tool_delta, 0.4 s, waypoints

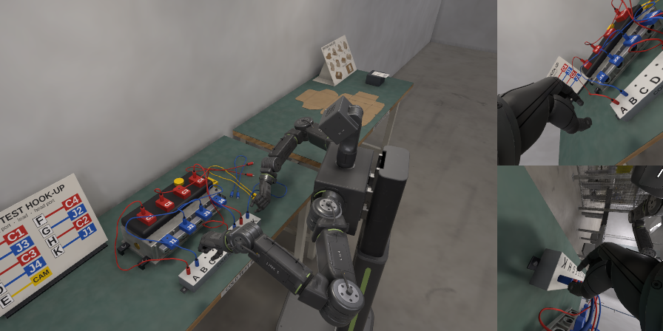R 31 1051 1177, -69 65 -32, 42 0 -91, 15, tips 13 20 104, 13 58 105, 5 36 61, -8 34 56, -18 33 50. L -119 902 794, -32 95 0, 75 25 -61, 15, tips 12 -20 104, 13 -58 105, 5 -36 62, -8 -34 56, -18 -33 50. Base. Camera 1137, 0 58 82, 100 -1 0

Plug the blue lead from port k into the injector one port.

R449501448500500500501t500500500i500499500m500500501r500500500l501500499 L500500500t500500500i500500500m500500500r500500500l500500500 B500500500
